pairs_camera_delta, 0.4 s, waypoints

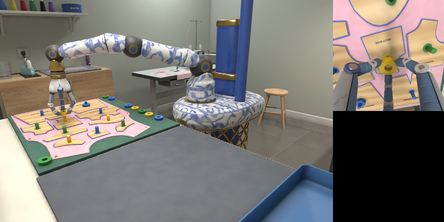R -468 -1 1035, 0 95 32, -100 -3 7, 35, tips 0 -26 146, 22 13 147, -22 13 147. Base. Camera 386, -3 -95 -32

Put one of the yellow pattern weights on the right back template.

position x=+1 y=+13 z=+6 grip=-15 thumb thumb_x=+0 thumb_y=+12 thumb_z=-4 index index_x=-17 index_y=-9 index_z=-8 middle middle_x=+17 middle_y=-9 middle_z=-8 | base forward=+0 left=+0 turn_left=+0.0
